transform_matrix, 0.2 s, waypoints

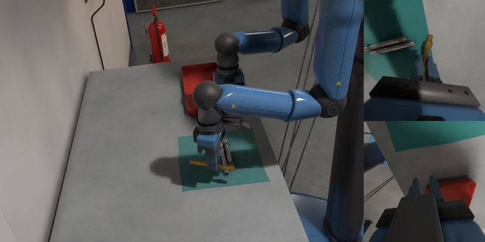R 302 -68 56, 0 0 -100, 100 0 0, 27. L 394 239 68, 0 0 -100, 41 91 0, 12. Base. Camera 452 1141 847, 1 -82 -57, -99 6 -11
right matrix: -0.004 1.000 -0.004 0.302 1.000 0.004 0.002 -0.068 0.003 -0.004 -1.000 0.056; gripper: 0.027
left matrix: -0.914 0.406 -0.003 0.394 0.406 0.914 0.003 0.239 0.004 0.001 -1.000 0.068; gripper: 0.012
base: 0.000 0.000 0.000

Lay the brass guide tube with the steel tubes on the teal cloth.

right matrix: -0.004 1.000 -0.004 0.302 1.000 0.004 0.002 -0.067 0.002 -0.004 -1.000 0.056
left matrix: -0.844 0.537 -0.001 0.389 0.537 0.844 -0.005 0.225 -0.002 -0.005 -1.000 0.067; gripper: 0.000
